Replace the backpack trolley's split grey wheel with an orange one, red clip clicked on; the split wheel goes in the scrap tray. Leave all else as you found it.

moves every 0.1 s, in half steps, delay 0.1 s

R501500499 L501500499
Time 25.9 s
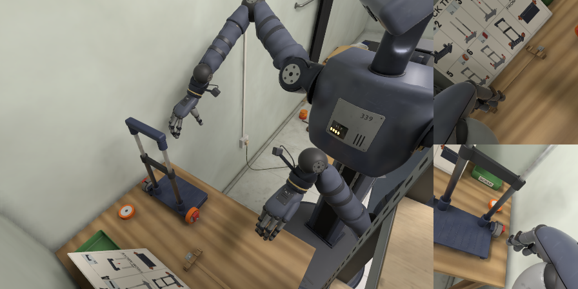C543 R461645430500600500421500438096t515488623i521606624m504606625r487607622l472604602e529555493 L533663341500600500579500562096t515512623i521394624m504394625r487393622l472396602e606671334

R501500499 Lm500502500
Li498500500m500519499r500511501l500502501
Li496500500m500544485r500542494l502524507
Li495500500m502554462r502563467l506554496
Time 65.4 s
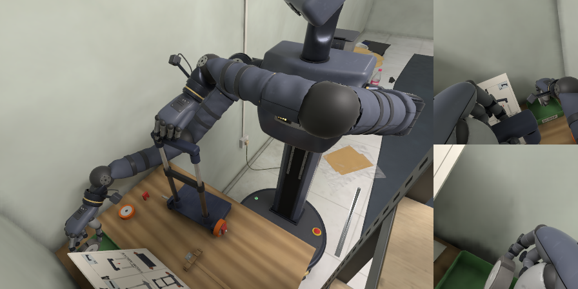C543 R388676328499595469442474423034t515513624i515580625m507545563r490543556l478542551e458647416 L457603370463593502553519583009t517468622i515434625m506455563r490457556l478458551e542558331

hold
hold
R499522499
R497542500
R496556499500500500500
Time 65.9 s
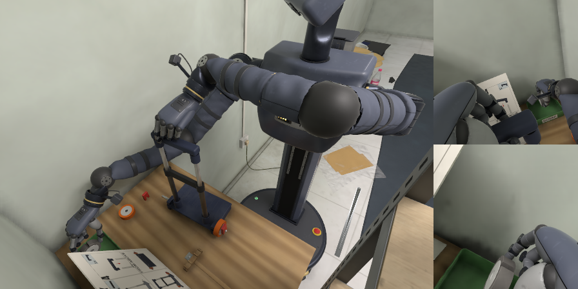C543 R388679328499595469441474423034t515513624i515580625m507545563r490543556l478542551e458648416 L457603370463593502553519583009t517468623i515434625m506455563r490457556l478458551e542558331

R497554497
R500542497
R499530499t500514498i502486498
Rt500505500i501495500
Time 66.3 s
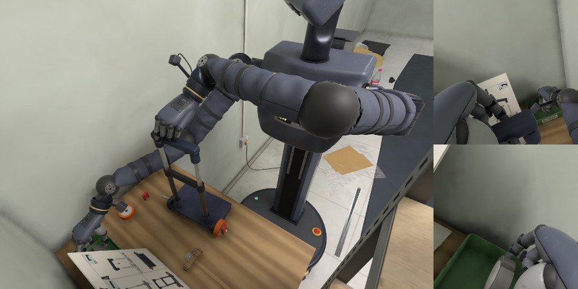C543 R388689328498595469442474423034t515513624i515580625m507545563r490543556l478542551e459649415 L457603370463593502553519583009t517468622i515434625m506455563r490457556l478458551e542558331

Rt500499500i500501500
R497502497t500498500i499502500
Rt500497500i499503500
Rt500496500i500504500
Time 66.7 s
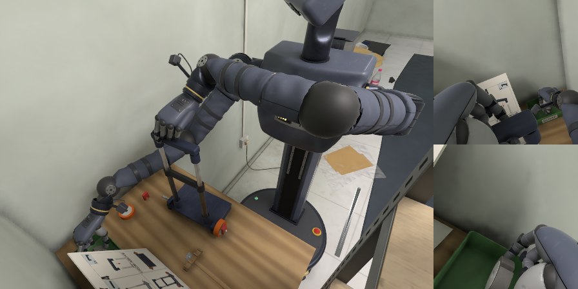C543 R387690328498595469442474423038t515511624i514582625m507545563r490543556l478542551e460649415 L457603370463593502553519583009t517468622i515434625m506455563r490457556l478458551e542558331

Rt500495500i500506500m500499505r500498504l500499501
Rm500499506l501498505
Rm500500506r500498507l500499504
Ri501500500m500500506r500500504l500499503
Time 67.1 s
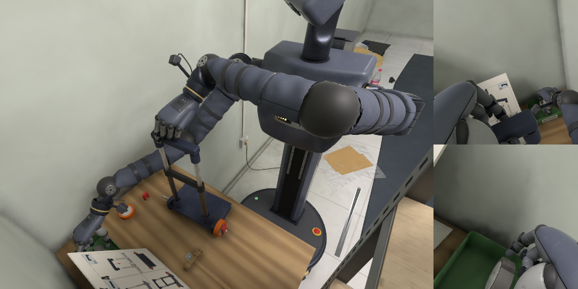C543 R387690328498595469442474423045t515506624i514588625m507544568r490541560l478540554e460649415 L457603370463593502553519583009t517468622i515434625m506455563r490457556l478458551e542558331

Rm500499505r500500503l500500502
Rr500500502
Rt500501500r500500502l501500502
Rm500500501r500500502
Rl500500502
R499500499t501497500i500504500r500499501
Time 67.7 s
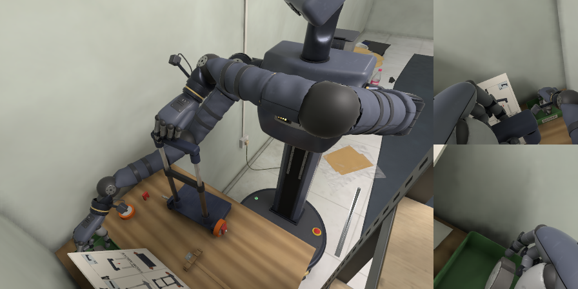C543 R387690328498595469442474423045t515506624i515587625m506543574r490541565l479540558e460649415 L457603370463593502553519583009t517468622i515434625m506455563r490457556l478458551e542558331

R499484499
R497466500t500497500l501499501
R497448500
R500444506504502501500
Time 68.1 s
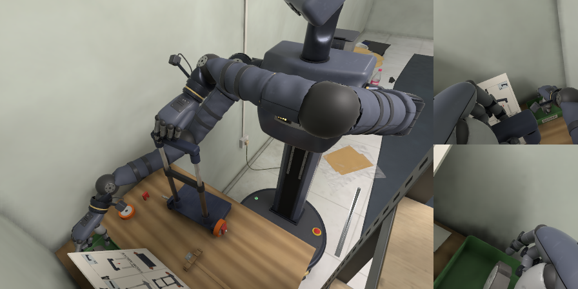C543 R387686328498595469441474423049t515503624i515591625m506543574r490540566l478539560e459649415 L457603370463593502553519583009t517468622i515434625m506455563r490457556l478458551e542558331

R509462534510504504500
R517492565518508507500
R521516586523512506500
R524526592525512506500
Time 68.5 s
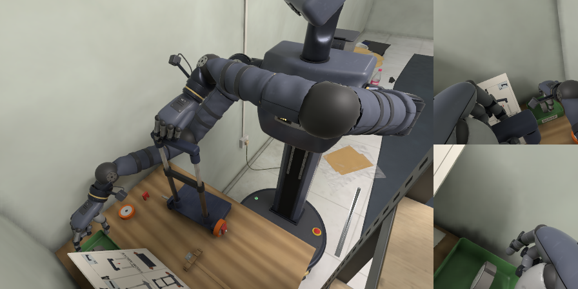C543 R389677333495596474440476423050t515503624i515591625m506543574r490540566l479539560e459651422 L457603370463593502553519583009t517468622i515434625m506455563r490457556l478458551e542558331

R527528592528512503500e523528559
R527526589530514501500
R526524585530514501500
R523524576527512501500
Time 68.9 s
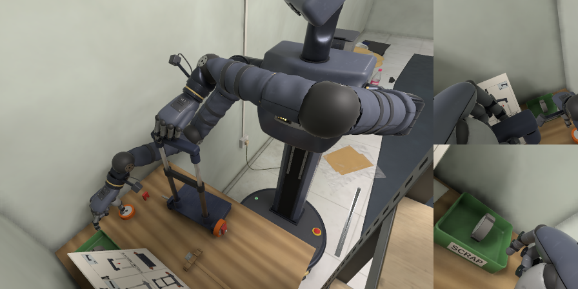C543 R395682356489599495433489426050t515502624i515591625m506543574r490540566l479539560e464657435 L457603370463593502553519583009t517468623i515434625m506455563r490457556l478458551e542558331

R516520558521508501500
R510516538513504501500
R504510518
R500506506504500499500
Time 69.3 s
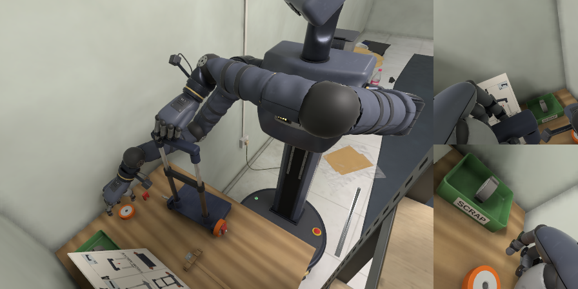C543 R399685369487599510429498430050t515502624i515591625m506543574r490540566l479539560e467659444 L457603370463593502553519583009t517468623i515434625m506455563r490457556l478458551e542558331

hold
hold
R497520494
R496536493501502499500
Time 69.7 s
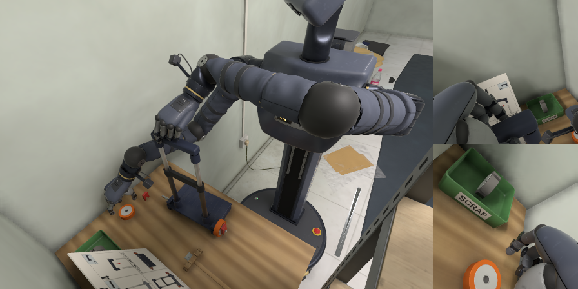C543 R399686370488598512429500430050t515502624i515591625m506543574r490540566l479539560e467659444 L457603370463593502553519583009t517468622i515434625m506455563r490457556l478458551e542558331

R497546494
R497542494t500504500i500496500
R499538496t500505500i500495500
R499532499t500505500i500495500
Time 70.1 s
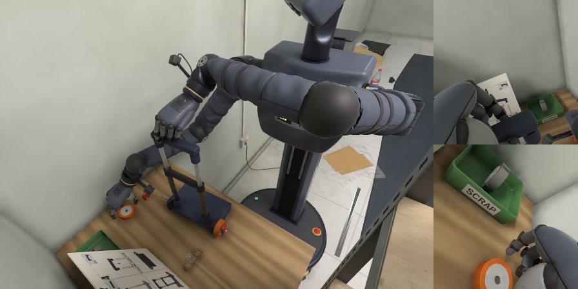C543 R399692370488598513428500431049t515503624i515591625m506543574r490540566l479539560e468660443 L457603370463593502553519583009t517468622i515434625m506455563r490457556l478458551e542558331

R499520499t500505500i500495500
Rt500504500i500495500
Rt500504500i500495500
Rt500504500i500495500
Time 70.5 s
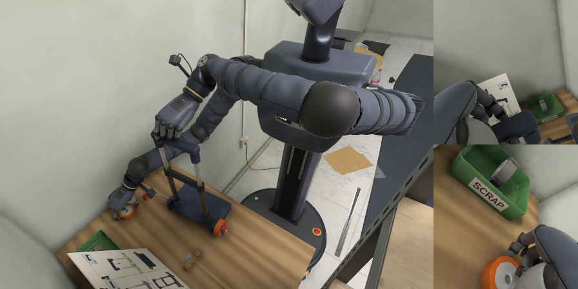C543 R399697369488598513428500431039t515509624i515583625m506543574r490540566l479539560e469661443 L457603370463593502553519583009t517468623i515434625m506455563r490457556l478458551e542558331

Rt500499500i500499500
Rt500505500i500495500m500500499l500500499
Rt501511499i501489499m500500497r500500497l500500497
Rt501515499i501486499l501500497
R497500500499500499500m500500497r500500497
R497484500497500497500t501516498i501485498m500500497r500500497l501501497
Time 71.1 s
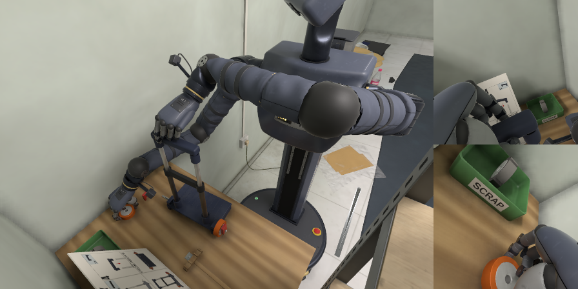C543 R399697369488598513428500431035t515512624i515580625m507543572r490540564l479539557e469661443 L457603370463593502553519583009t517468623i515434625m506455563r490457556l478458551e542558331

R499466501496502496500i501484498m500500497
R504454510487506490500m500500497r500500497l500500498
R513452521479508484500m500500497r500500497l500500498
R521458530473508482500
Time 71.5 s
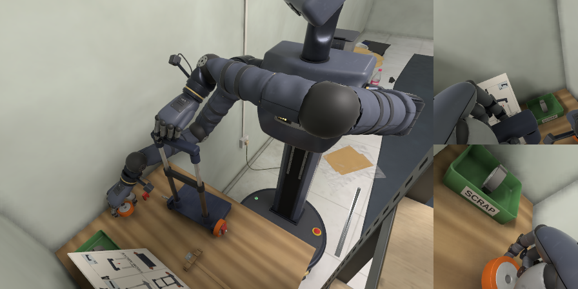C543 R400691370492599508427499432034t515512624i515580626m507543568r490540561l479540555e469660445 L457603370463593502553519583009t517468622i515434625m506455563r490457556l478458551e542558331

R527462533472510480500m500500497r500501498l500501498
R534470534472512477500
R541476535472510477500
R548482534470510479500t500515499m500501498r499501499l500501499
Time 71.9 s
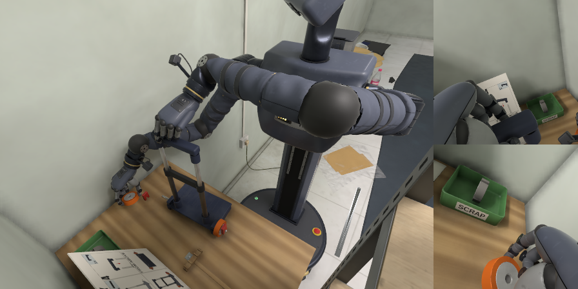C543 R406682377506599488422497438034t515512624i515580626m507543565r490540558l479540552e473662452 L457603370463593502553519583009t517468623i515434625m506455563r490457556l478458551e542558331

R555490535470510479500
R561500535472510477500
R562510537473508479500t500515498m500501500r500501499l500501499
R562520537470506479500
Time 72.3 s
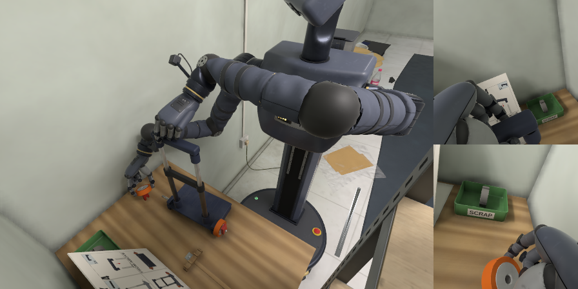C543 R419679384519592466417497445035t515512625i515580626m507544563r490541557l478541551e486667461 L457603370463593502553519583009t517468623i515434625m506455563r490457556l478458551e542558331

R562528537470506479500
R557530534472506480500r500502499e591508517
R548530531476506482500e574498525
R535526521483502486500e547490532
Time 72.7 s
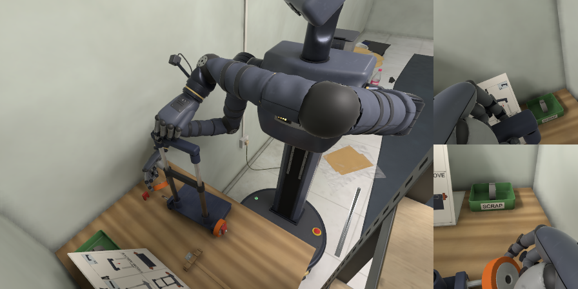C543 R433683391530579446414498450035t514512624i515580626m507545563r490542556l478542551e505669467 L457603370463593502553519583009t517468623i515434625m506455563r490457556l478458551e542558331

R523520514487502490500e527490530
R511512506
hold
hold
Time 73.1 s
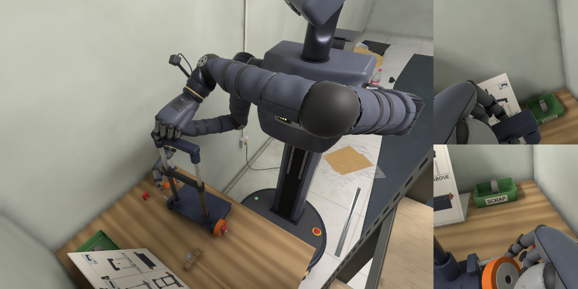C543 R439686395534570438412499452035t514512624i515580626m507545563r490543555l478542551e513668472 L457603370463593502553519583009t517468623i515434625m506455563r490457556l478458551e542558331

hold
R496516496t501514499i501486498
R494528494501498499500t501512499i501488498
R496532496t501511499i501489499e497498503
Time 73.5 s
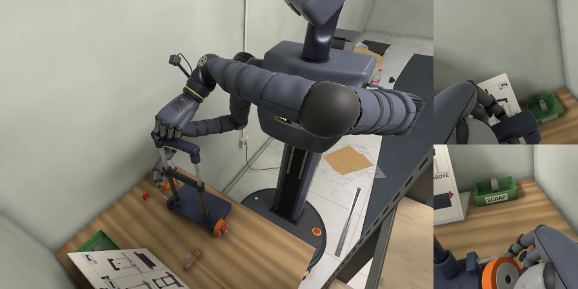C543 R439689395534571438413500451035t514512624i515580626m507545563r490543555l478542551e513668472 L457603370463593502553519583009t517468623i515434625m506455563r490457556l478458551e542558331

R497526497t501510499i501490499e496494513
R496514501504500501500i501491499e494492520
R494506506508502503500t500509499e490490521
R492504508511502506500
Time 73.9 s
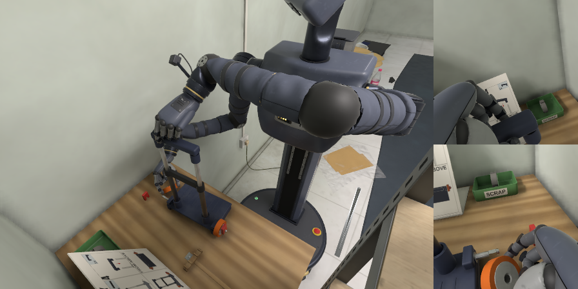C543 R438692395534572439413500451036t516512624i516580625m507545563r490543555l478542551e512667474 L457603370463593502553519583009t517468623i515434625m506455563r490457556l478458551e542558331

R492504508511500506500t498508499i500491499r500500501l500500501
R493504510513500504500
R493504510513500504500t497509500i500492500m500500501
R493504510511500506500r500499500l501499500
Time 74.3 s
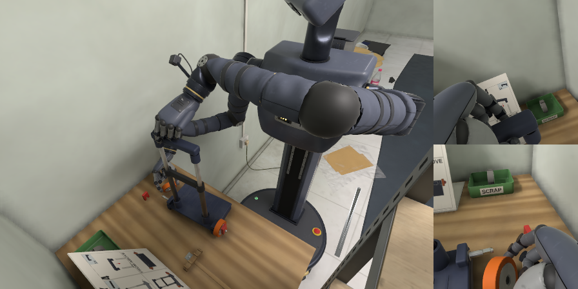C543 R437692397531578445413500451036t517511624i516580625m507545563r490543556l478542551e510665476 L457603370463593502553519583009t517468623i515434625m506455563r490457556l478458551e542558331

R494504508511500506500t497509500
R493504507511500506500
R493504504510500504500
R494504503507500501500
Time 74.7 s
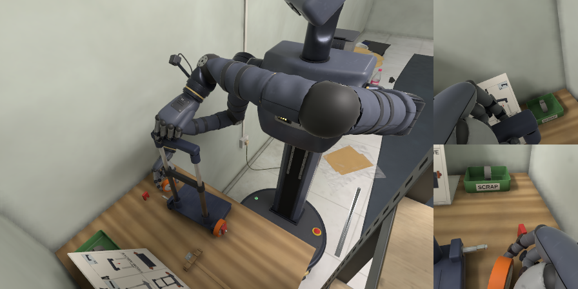C543 R436692399527583451413500451037t515511625i516580626m507545564r490542556l478541551e509665478 L457603370463593502553519583009t517468623i515434625m506455563r490457556l478458551e542558331

hold
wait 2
Rt500504500i500496500
Rt500499500i500499500
Rt500498500i500501500
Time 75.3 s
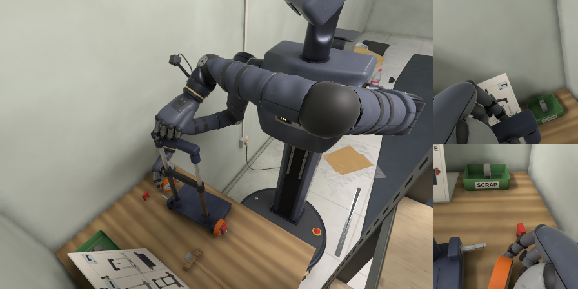C543 R436692399527584452413500451037t515511625i516580626m507545564r490542556l478541551e509665478 L457603370463593502553519583009t517468623i515434625m506455563r490457556l478458551e542558331

Rt499498500i500503500
Rt499497500i500504500
Rt500496500i500506500m500499503r500499502l500499501
Rt500498500m500499505r500499504l501497503
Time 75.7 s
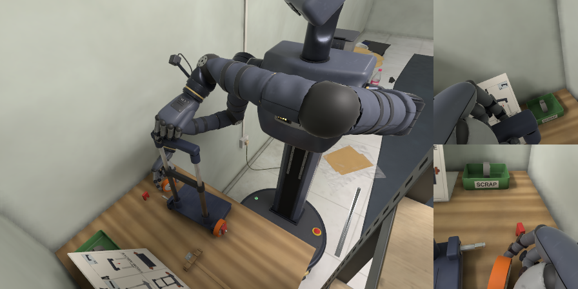C543 R436692399527584452413500451041t515508625i516583626m507545564r490542556l478541551e509665478 L457603370463593502553519583009t517468623i515434625m506455563r490457556l478458551e542558331

Rm500500506l500499505
R497498497501500501500t500499500i499502500m500500506r500499506l500499504
R499494496506500503500m500499505l500499503
R499494496511500506500r500499504l501500502
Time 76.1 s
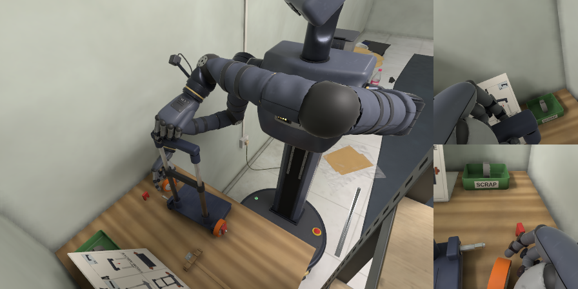C543 R436692399527584453413500451046t515505625i515587626m507544571r490541561l478539556e509665478 L457603370463593502553519583009t517468623i515434625m506455563r490457556l478458551e542558331

R500498494518500510500l501500502
R501502493525500514500m500500501r500500502
R501502493530500516500l500500502
R500502492533500516500
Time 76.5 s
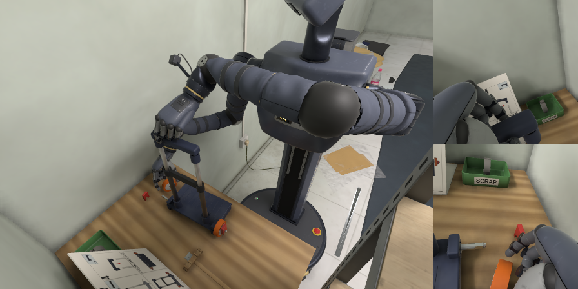C543 R436691399520591464413500451046t515504625i515588626m506543574r490540566l479539558e508665477 L457603370463593502553519583009t517468623i515434625m506455563r490457556l478458551e542558331

R500502492533500516500
R500502492530500516500
R501504493530498516500
R501502493525500514500t500503500i500498500
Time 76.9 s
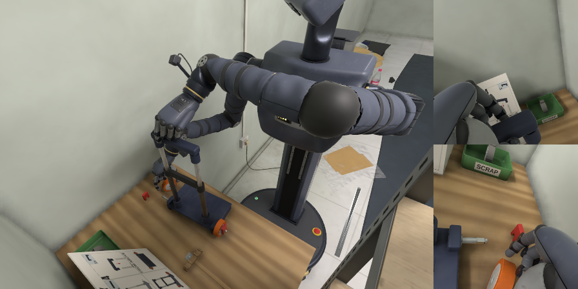C543 R436691398509599485413500451046t515504625i515588626m506543574r490540566l479539560e505666474 L457603370463593502553519583009t517468623i515434625m506455563r490457556l478458551e542558331

R500502494520500511500
R499502496511500506500t500503500
Rt500503500i500498500
Rt500499500
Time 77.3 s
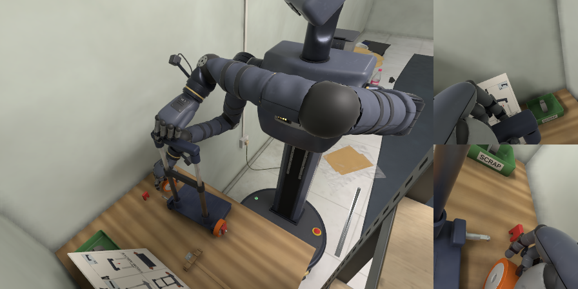C543 R436691398500600499413500451043t515506625i515587626m506543574r490540566l479539560e503667472 L457603370463593502553519583009t517468623i515434625m506455563r490457556l478458551e542558331

Rt500498500i500498500
Ri500497500
hold
Rt500499500i500497500
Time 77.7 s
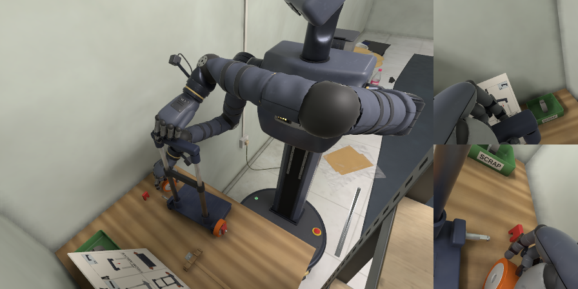C543 R436691398500600500413500451043t515505625i515583626m506543574r490540566l479539560e503667472 L457603370463593502553519583009t517468623i515434625m506455563r490457556l478458551e542558331

Ri500497500
Ri500496500
Rt500499500i500495500
Ri500494500
Ri500494500
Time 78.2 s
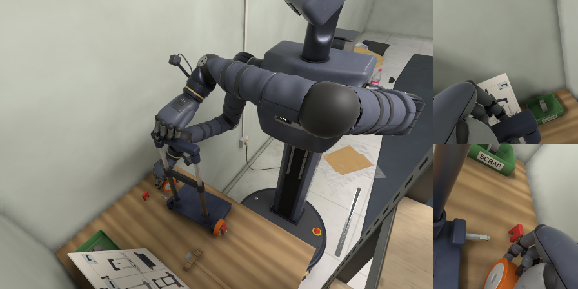C543 R436691398500600500413500451041t515505625i515578626m506543574r490540566l479539560e503667472 L457603370463593502553519583009t517468623i515434625m506455563r490457556l478458551e542558331

Rt500501500i500497499
Rt500506500i501494499m500500499r500500499l500500499
R497486497501498499500t500511500i501490498m500500497r500500497l501500497
R493466496503494500500t500512500i501489498
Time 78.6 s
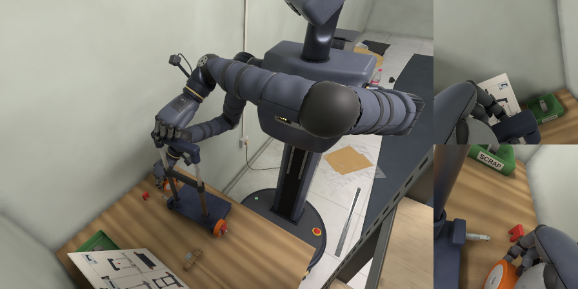C543 R436691398500600500413500451039t515505625i515574625m507543574r490540566l479539559e503667472 L457603370463593502553519583009t517468623i515434625m506455563r490457556l478458551e542558331

R475464489503482500500t501512500i501488498m500500497r500500497l501501497
R459476484501470499500t501512500m500500497r500500497l501500497
R456492479500464497500m500500497l500500498
R466504472499464499500m500500497r500500497l500500498
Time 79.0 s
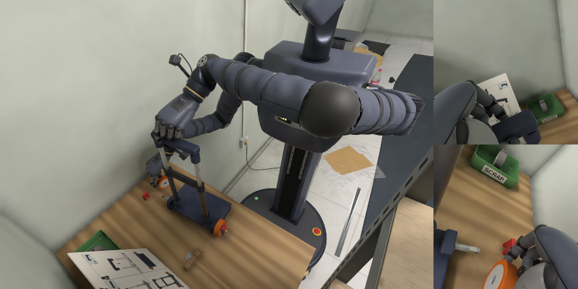C543 R431685396500600501421501438038t515505625i515574625m507544569r491540562l480539555e493665472 L457603370463593502553519583009t517468622i515434625m506455563r490457556l478458551e542558331

R480518463500464500500
R493528459500466500500m500500497r499500497l500501498
R500528463499474501500
R501520473499482501500m500500497r500501498l500501498
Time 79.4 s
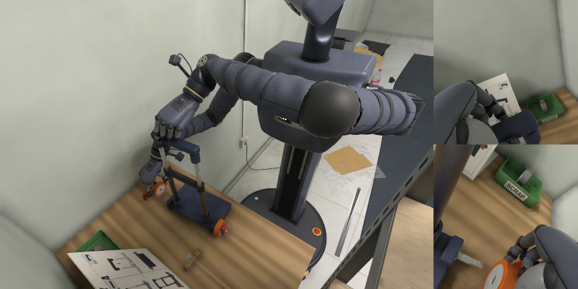C543 R428689389501600501440501420038t515505625i515574625m507544566r490540559l479540553e484661471 L457603370463593502553519583009t517468622i515434625m506455563r490457556l478458551e542558331

R500512483500490500500
hold
Rm500501499r499501499l500501499
hold
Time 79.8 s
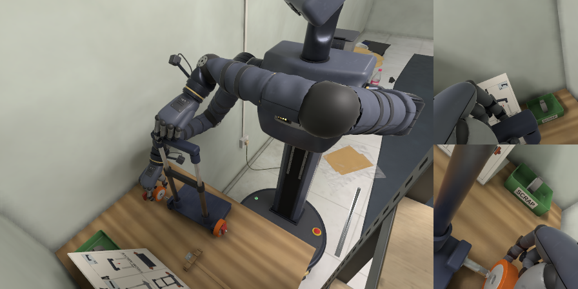C543 R428690386500600501445501417038t515505625i515574625m507544563r490541557l478541551e482661470 L457603370463593502553519583009t517468623i515434625m506455563r490457556l478458551e542558331

hold
R499502496r500502499
R500504492501500501500
R507504487
R514502486
R517502486500500500500
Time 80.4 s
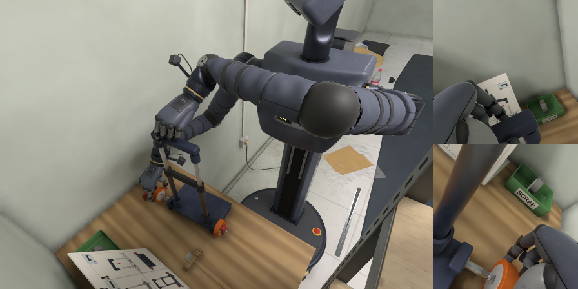C543 R429691385499600502445501417038t515505625i515574625m507545563r490543556l478541551e482662469 L457603370463593502553519583009t517468622i515434625m506455563r490457556l478458551e542558331

R517502486
R520502486
R523502483
R523502483
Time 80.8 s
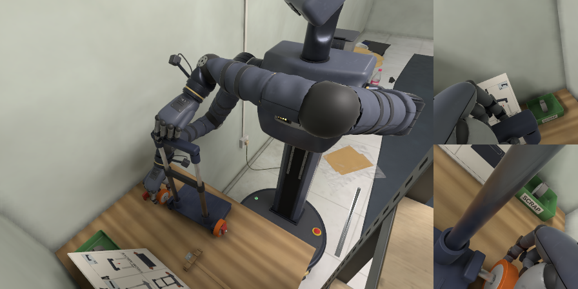C543 R433691382499600502445501417038t515506625i515574625m507545563r490543556l478541551e484663468 L457603370463593502553519583009t517468623i515434625m506455563r490457556l478458551e542558331

R523502483
R514502489
hold
hold
